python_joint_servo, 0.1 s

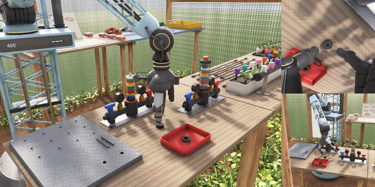R joints -11 63 34 79 -40 50 -84, 735 410 44, -1 -1 -100, -77 64 0, 43, tips 0 -35 175, 30 122 160, 0 31 177, -30 121 161. Torso joints 521. Camera 1447 -19 459, -83 41 -37, 45 89 -2
arm.servo_j([-0.199, 1.108, 0.585, 1.378, -0.699, 0.878, -1.464])
arm.gripper.move(0.043)
arm.move_thumb(0.000, -0.035, 0.175)
arm.move_index(0.030, 0.122, 0.160)
arm.move_middle(0.000, 0.031, 0.177)
arm.move_ring(-0.030, 0.121, 0.161)
torso.move(0.521)

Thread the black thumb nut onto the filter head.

arm.servo_j([-0.203, 1.114, 0.576, 1.381, -0.704, 0.859, -1.448])
arm.gripper.move(0.041)
arm.move_thumb(0.000, -0.034, 0.175)
arm.move_index(0.030, 0.125, 0.157)
arm.move_middle(0.000, 0.031, 0.178)
arm.move_ring(-0.030, 0.125, 0.157)
